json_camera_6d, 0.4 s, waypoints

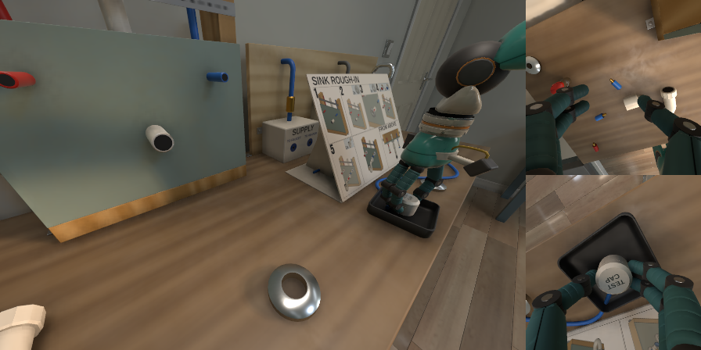R 300 54 372, 1 86 51, -97 13 -20, 34, tips 0 -26 145, 12 26 147, -12 24 146. L -463 7 115, -1 86 51, 97 -12 21, 63, tips 0 40 146, 12 -39 147, -12 -39 147. Base. Head -14 30. Camera 266, 0 -87 -50
{"right": {"position": [0.300, 0.054, 0.372], "rotation": [0.241, 0.488, -0.839, -0.970, 0.130, -0.203], "gripper": 0.034, "thumb": [0.000, -0.026, 0.145], "index": [0.012, 0.026, 0.147], "middle": [-0.012, 0.024, 0.146]}, "left": {"position": [-0.463, 0.007, 0.115], "rotation": [-0.239, -0.492, 0.837, 0.971, -0.117, 0.209], "gripper": 0.063, "thumb": [0.000, 0.040, 0.146], "index": [0.012, -0.039, 0.147], "middle": [-0.012, -0.039, 0.147]}, "base": [0.000, 0.000, 0.000], "head": [-0.244, 0.523]}

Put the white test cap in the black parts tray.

{"right": {"position": [0.300, 0.063, 0.377], "rotation": [0.241, 0.493, -0.836, -0.970, 0.126, -0.206], "gripper": 0.019, "thumb": [0.000, -0.009, 0.140], "index": [0.012, 0.011, 0.143], "middle": [-0.012, 0.011, 0.142]}, "left": {"position": [-0.463, 0.008, 0.114], "rotation": [-0.241, -0.484, 0.841, 0.970, -0.121, 0.209], "gripper": 0.063, "thumb": [0.000, 0.041, 0.146], "index": [0.012, -0.040, 0.147], "middle": [-0.012, -0.040, 0.147]}, "base": [0.000, 0.000, -0.001], "head": [-0.245, 0.512]}
